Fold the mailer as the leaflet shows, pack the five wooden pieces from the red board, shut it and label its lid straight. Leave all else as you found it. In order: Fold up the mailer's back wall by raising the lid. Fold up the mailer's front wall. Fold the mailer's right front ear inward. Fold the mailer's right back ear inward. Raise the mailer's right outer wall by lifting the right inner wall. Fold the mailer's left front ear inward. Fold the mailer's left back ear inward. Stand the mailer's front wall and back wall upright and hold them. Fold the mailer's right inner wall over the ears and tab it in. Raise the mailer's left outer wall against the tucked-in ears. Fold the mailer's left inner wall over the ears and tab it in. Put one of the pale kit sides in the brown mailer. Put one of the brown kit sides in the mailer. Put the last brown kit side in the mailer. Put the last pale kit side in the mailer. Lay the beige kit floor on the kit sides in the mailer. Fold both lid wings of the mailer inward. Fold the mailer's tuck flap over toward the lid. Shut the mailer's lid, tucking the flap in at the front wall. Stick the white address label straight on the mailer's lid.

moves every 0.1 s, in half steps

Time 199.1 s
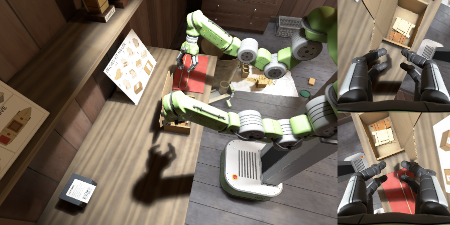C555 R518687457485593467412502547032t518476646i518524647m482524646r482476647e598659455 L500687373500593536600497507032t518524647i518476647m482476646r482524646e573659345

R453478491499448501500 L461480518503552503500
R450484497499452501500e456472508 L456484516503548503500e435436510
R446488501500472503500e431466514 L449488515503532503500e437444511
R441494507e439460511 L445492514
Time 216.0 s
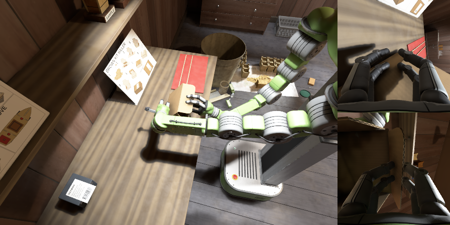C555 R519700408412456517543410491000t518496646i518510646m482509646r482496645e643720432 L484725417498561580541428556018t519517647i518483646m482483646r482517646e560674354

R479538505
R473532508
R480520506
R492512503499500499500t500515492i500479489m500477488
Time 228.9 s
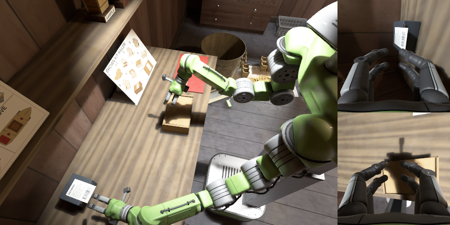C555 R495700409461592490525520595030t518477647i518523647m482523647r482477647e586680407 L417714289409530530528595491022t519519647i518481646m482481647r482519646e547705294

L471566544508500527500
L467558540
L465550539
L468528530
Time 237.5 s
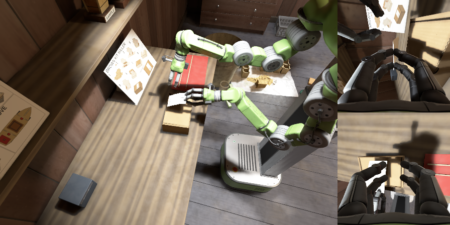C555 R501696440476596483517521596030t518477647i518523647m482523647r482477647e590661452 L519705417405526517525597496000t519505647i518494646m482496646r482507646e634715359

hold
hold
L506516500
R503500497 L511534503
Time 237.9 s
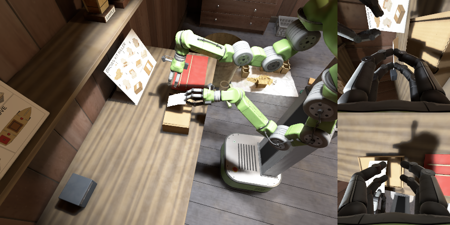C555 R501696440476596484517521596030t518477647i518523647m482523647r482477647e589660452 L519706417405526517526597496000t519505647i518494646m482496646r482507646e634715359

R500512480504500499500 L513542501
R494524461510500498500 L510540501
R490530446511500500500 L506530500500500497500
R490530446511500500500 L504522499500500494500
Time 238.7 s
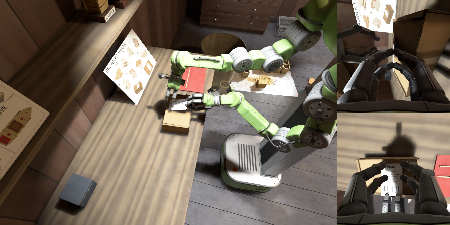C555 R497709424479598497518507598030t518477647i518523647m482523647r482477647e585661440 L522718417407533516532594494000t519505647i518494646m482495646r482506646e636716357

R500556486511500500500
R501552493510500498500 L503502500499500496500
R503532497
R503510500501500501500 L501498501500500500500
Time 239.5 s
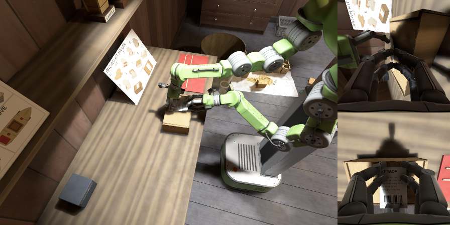C555 R496720422479598504518500598030t518477647i518523647m482523647r482477647e584665437 L522719417409537516537593494000t519505647i518494646m482495646r482506646e635715357

R503510500 L503498500
R503522500 L506498500
R504526501
R504524501
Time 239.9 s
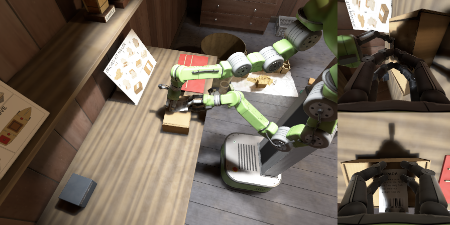C555 R496722421479598503518500598030t518477647i518523647m482523646r482478646e584666437 L523719417409538516537593494000t519505647i518494646m482495647r482506646e636715357

R504526501
Lt500490495i500515493m500514493r500485492
L503496500t500496498i500505498m500505498r500495498
Rr500499501 L501494499t500501500i500499500m500499500r500501500
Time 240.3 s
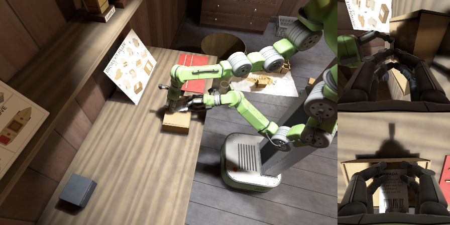C555 R496723421479598503518501598030t518477647i518523647m482523646r482478646e584665437 L523719417409537516537593494000t519506647i518494647m482494647r482506646e635715357

L500492500t500501500i500499500r500502500
L500490500t500502500i500498500m500498500r500502500
Rm500501502r500498501 L500490500i500497500m500498500r500502500
L500490500t500505499i500494500m500493500r500505500
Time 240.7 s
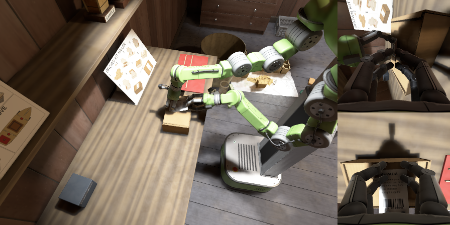C555 R496723421479598503518501598030t518477647i518523647m482523646r482477646e584665437 L522718417409537516537593494002t519510648i518491647m482492647r482510647e635715358

Rr500498502 L500492500t500511499i500489500m500489500r500512500
L500492500t500517498i500485500m500484500r500519499
Lt500517498m500487500r500520499
Rm500501503 Lt500512498r500517499
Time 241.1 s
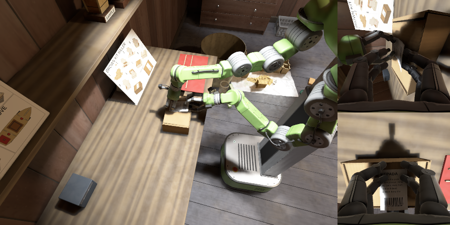C555 R496723421479598503518501598030t518477647i518523647m482523646r482478646e584665437 L522717417409537516537593494037t519530646i518477647m482477647r482530646e635715358

L510498498t500505498r500511499
L517498497t500497499i500506498m500507498r500496499
Rr500498502 L524500495t500489499i500514496m500514496r500482497
L528498497t500483497i500520493m500520493r500475495
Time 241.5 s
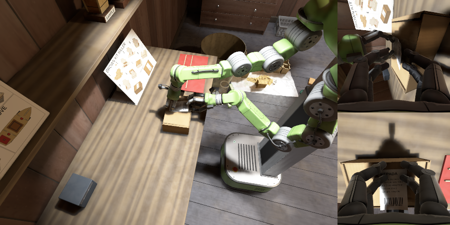C555 R496722422480598503518500598030t518477647i518523647m482522647r482477647e584665437 L525717417408537516536593494026t519526645i518484644m482485644r482525645e636715357

Rm500503502 L516498498t500486497i500515494m500514494r500479495
Lt500502502i500487504m500487504r500505503
Li500482506m500482506
Rr500497501 Lr500512504
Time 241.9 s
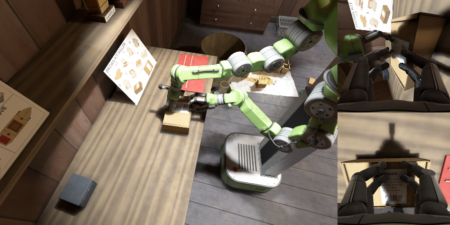C555 R496722421479598503518500598030t518477647i518523647m482522647r482478647e584665437 L526717416409537516537593494029t519524646i518479646m482479646r482522646e637715356

Lm500493501
Rm500503502 L500500500
hold
Rr500497501
L497502500
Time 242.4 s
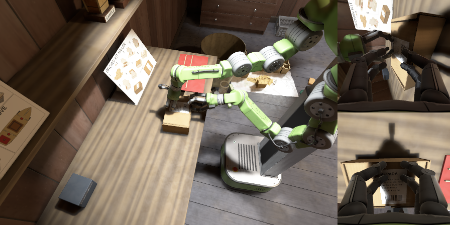C555 R496722421479598503518500598030t518477647i518523647m482522647r482477647e584665437 L526716416409537516537593494033t519525647i518476647m482475647r482525647e637715356

Rm500504502
L497502500
Rr500496502 L499502501
hold
hold
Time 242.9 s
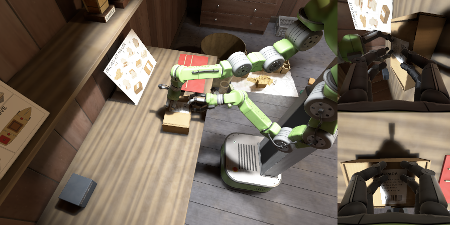C555 R496722421479598503518500598030t518477647i518523647m482522646r482477646e584665437 L526717416409537516537593494033t519525647i518476647m482475647r482525647e637715356

R504506501m500505502 L521484478498500487500
R508488500e506508500 L540468453497500475500e508490491
R537484494r500496501 L535460434495500470500
R561488489m500501500r500500499 L520458427494500469500
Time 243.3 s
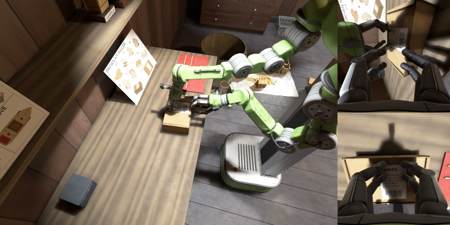C555 R501721420480598503518500598030t518477647i518523647m482527648r482474648e587668437 L531712406416553515552585492033t519525647i518475647m482475647r482525647e639713354

R551502493m500497499r500502499 L507458423494500469500
R523514500r500503499 L497460422494500469500
R504522501m500497499 L490464421494500469500
R499524501 L487468427494500472500
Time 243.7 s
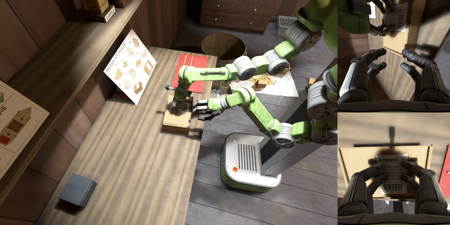C555 R505723420479598504518500598030t518477647i518523647m482524647r482477647e592672437 L531704389430570513569571488033t519525647i518475647m482475647r482525647e632708358

R500518500 L492480453495500482500
R501516501m500499500 L498492482
R503500503
R508484500
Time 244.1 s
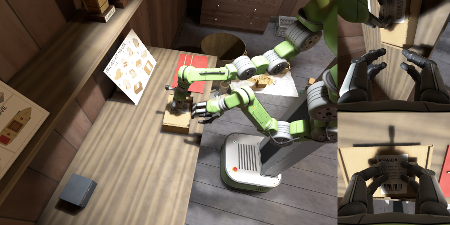C555 R505722420480598504518500598030t518477647i518523647m482523646r482477647e592672437 L530702385434574512573567487033t519525647i518475647m482475647r482525647e628705359

R538480495
R566488489
R555504492
R524514498
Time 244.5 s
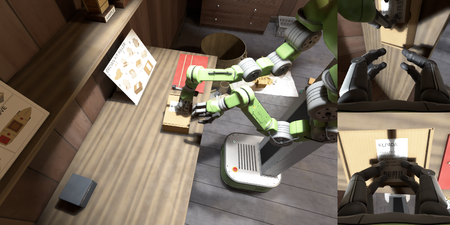C555 R515721418479598504518500598030t518477647i518523647m482523646r482477647e600675437 L531702385434574512573567487033t519525647i518475647m482475647r482525647e628705359

R504524501
R499524501
R500518503 L499500501
Rm500500501
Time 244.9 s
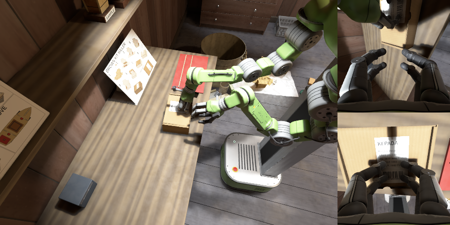C555 R514723418479598503518501598030t518477647i518523647m482523646r482478646e600676437 L530702385434574512573567487033t519525647i518475647m482475647r482525647e628705359

hold
Rr500499501
hold
hold
R503472508m500501502e500494503
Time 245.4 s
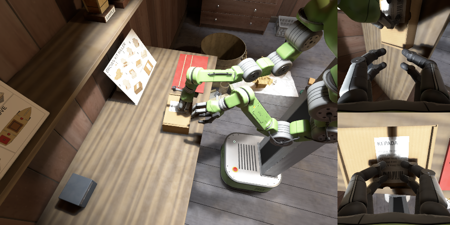C555 R515723418480598503518500598030t518477647i518523647m482522646r482477646e600676438 L530702385434574512573567487033t519525647i518475647m482475647r482525647e628705359

R507430518r500499502e497480503
R513406538r500500501e505468515 Le503500500
R525416560m500499500r500501500
R533430579m500499499r500501499
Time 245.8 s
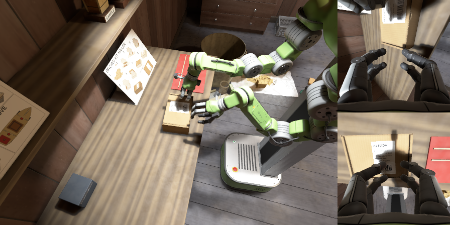C555 R518706428479598503518500598030t518477647i518523647m482523647r482477647e601671441 L530702385434574512573567487033t519525647i518475647m482475647r482525647e628704359

R536442590
R534448594
R531454588
R521472556
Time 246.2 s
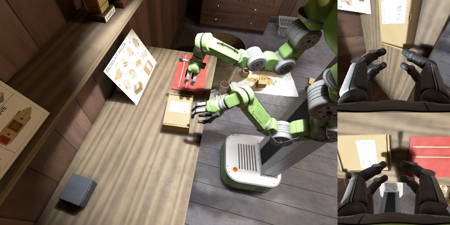C555 R524696446479598503518501598030t518477647i518523647m482523647r482477647e607667449 L530702385434574512573567487033t519525647i518475647m482475647r482525647e628704359

R509490522
R503498503
hold
hold
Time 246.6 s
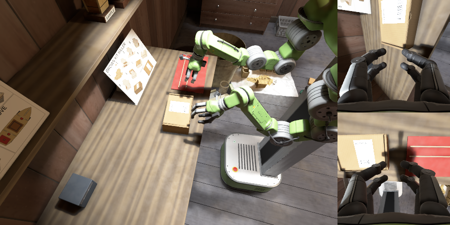C555 R525695447479598503518500598030t518477647i518523647m482523647r482477647e607667450 L530702385434574512573567487033t519525647i518475647m482475647r482525647e628704359

hold
hold
hold
hold
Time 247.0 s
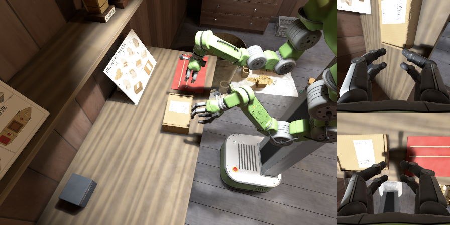C555 R525695447479598504518500598030t518477647i518523647m482523647r482477647e607667450 L530702385434574512573567487033t519525647i518475647m482475647r482525647e628704359

hold
hold
hold
hold
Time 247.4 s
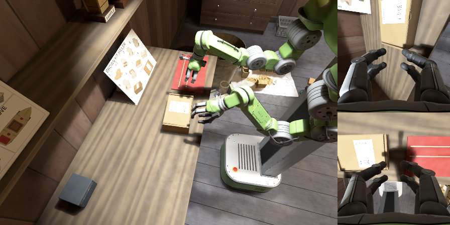C555 R525695447479598504518500598030t518477647i518523647m482523647r482477647e607667450 L530702385434574512573567487033t519525647i518475647m482475647r482525647e628704359

done
